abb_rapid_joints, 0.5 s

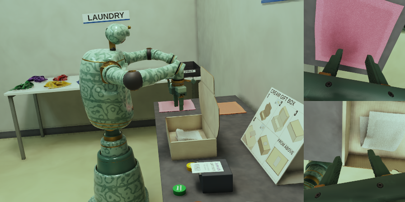R joints 101 70 -92 115 129 -108 62, 421 -329 161, -2 6 -100, 30 -95 -6, 56. L joints 99 48 -96 112 122 -103 6, 446 206 132, 0 -1 -100, -100 1 0, 49. Torso joints 337. Base. Camera 268 -1857 638, 1 96 -27, 100 -3 -8
T_ROB_R: MoveAbsJ [100.5,69.5,-91.9,114.5,129.3,-108.3,62.1], vmax, fine, tool0;
T_ROB_R: g_MoveTo 56.0;
T_ROB_L: MoveAbsJ [99.1,47.8,-95.8,112.3,121.9,-102.9,5.8], vmax, fine, tool0;
T_ROB_L: g_MoveTo 49.2;
Set_torso [336.9];
Set_base [0.0,0.0,0.0];

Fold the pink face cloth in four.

T_ROB_R: MoveAbsJ [100.7,55.7,-92.3,117.0,128.3,-107.6,61.9], vmax, fine, tool0;
T_ROB_R: g_MoveTo 53.0;
T_ROB_L: MoveAbsJ [98.3,51.0,-95.4,110.8,122.4,-103.5,1.3], vmax, fine, tool0;
Set_base [-0.1,-0.1,0.0];
